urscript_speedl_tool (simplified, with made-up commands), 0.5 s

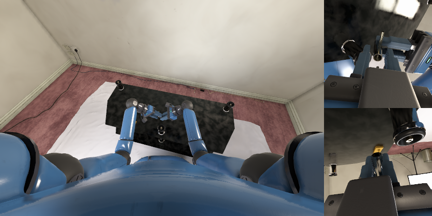R 3 747 372, -71 71 0, 0 0 -100, 19. L -28 723 373, 71 70 0, 70 -71 0, 32. Base. Head 0 58. Camera 1318, 0 85 52, 100 0 0

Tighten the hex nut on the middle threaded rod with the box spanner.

right: speedl(in_tool([0.000, 0.002, 0.000, 0.01, 0.00, -0.01]), a=5)
right: rq_move(168)
left: speedl(in_tool([0.000, 0.000, 0.000, 0.00, 0.00, 0.00]), a=5)
left: rq_move(255)
set_base([0.000, 0.000, 0.000])
set_head([0.00, 0.00])
